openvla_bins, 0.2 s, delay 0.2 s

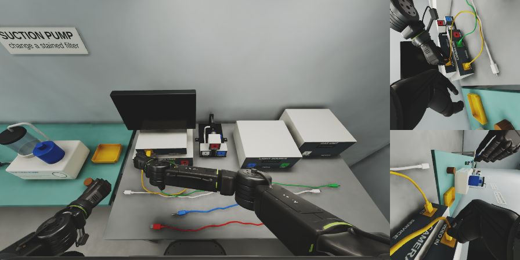R -217 128 677, -2 -17 99, -100 2 -1, 0, tips 14 31 104, 14 45 104, 6 37 58, -8 35 50, -19 34 45. L -359 218 570, -53 -1 85, -73 52 -45, 7, tips 13 -25 104, 13 -53 104, 6 -37 62, -8 -34 54, -18 -33 49. Base. Head 0 50. Camera 1589, 0 -65 -76

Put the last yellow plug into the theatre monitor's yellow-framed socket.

128 128 128 128 128 128 67 128 130 128 127 126 128 128 128 130 128 128 129 128 128 128 129 129 128 128 128 128 44 128 128 128 128 128 128 128 128 128 128 128 128 128 128 128 128 128 128 128 128
